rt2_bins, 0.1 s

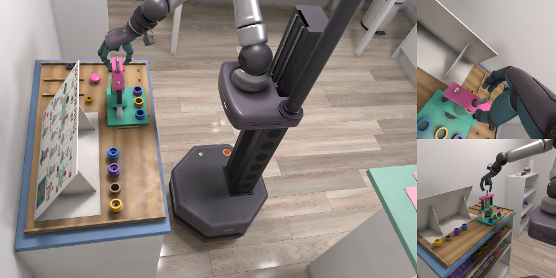R 523 -57 252, 2 -2 -100, 100 1 2, 44, tips 15 17 124, 24 77 126, 6 76 125, -10 40 66, -22 39 59. Base. Camera 546 880 1116, -25 -55 -79, -97 19 17

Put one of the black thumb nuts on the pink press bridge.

0 128 128 128 128 128 128 137 128 128 128 128 128 128 128 128 128 128 128 128 128 128 128 128 128 128
